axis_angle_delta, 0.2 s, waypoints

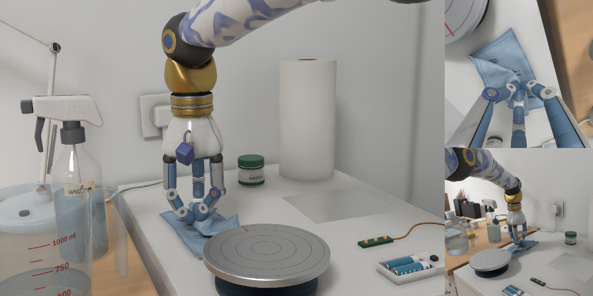R 655 255 33, 1 0 -100, 81 58 1, 0, tips 0 -6 148, 9 5 148, -7 3 148. Camera -17 459 308, 91 -33 -25, -35 -94 -3

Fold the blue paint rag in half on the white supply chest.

position: 0.0 0.0 -0.1; gripper: 0.8; thumb: 0.0 1.5 -0.9; index: -1.8 -1.1 -1.2; middle: 2.0 -1.1 -1.3
